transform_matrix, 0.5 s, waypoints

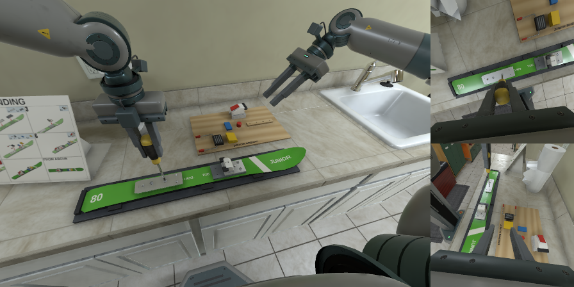R 577 -328 228, 0 66 -75, 100 -1 0, 44. L 450 79 194, 0 0 -100, -15 -99 0, 29. Base. Head -14 46. Camera 134 -21 523, 67 -16 -72, -23 -97 0
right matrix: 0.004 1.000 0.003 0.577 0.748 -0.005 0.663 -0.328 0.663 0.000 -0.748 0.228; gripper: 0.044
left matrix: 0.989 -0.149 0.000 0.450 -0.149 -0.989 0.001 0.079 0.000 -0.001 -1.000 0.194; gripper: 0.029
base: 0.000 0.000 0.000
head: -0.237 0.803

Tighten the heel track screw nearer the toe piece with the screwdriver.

right matrix: 0.004 1.000 0.003 0.577 0.749 -0.005 0.663 -0.328 0.663 0.000 -0.749 0.228
left matrix: 0.800 0.599 0.001 0.450 0.599 -0.800 0.002 0.079 0.002 -0.001 -1.000 0.186; gripper: 0.000
head: -0.236 0.800
